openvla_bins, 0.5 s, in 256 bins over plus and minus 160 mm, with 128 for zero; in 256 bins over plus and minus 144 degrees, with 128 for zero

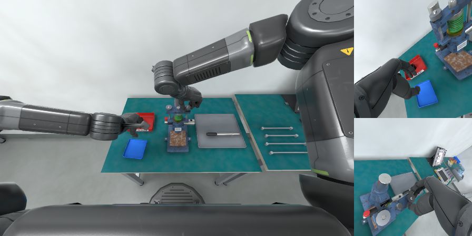R 48 -47 527, 0 61 79, 83 -45 34, 18, tips 15 30 124, 24 64 126, 7 63 124, -10 43 56, -22 42 51. L -185 59 550, 0 61 79, 1 79 -61, 32, tips 15 -23 124, 24 -70 125, 7 -70 125, -10 -40 66, -21 -39 59. Base. Head 0 52. Camera 1443, 0 -61 -79

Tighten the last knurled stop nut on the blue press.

128 128 128 128 142 146 8 128 128 128 128 128 128 128 128 128 128 128 128 128 128 128 128 128 128 128 128 128 85 128 128 128 128 128 128 128 128 128 128 128 128 128 128 128 128 128 128 128 128
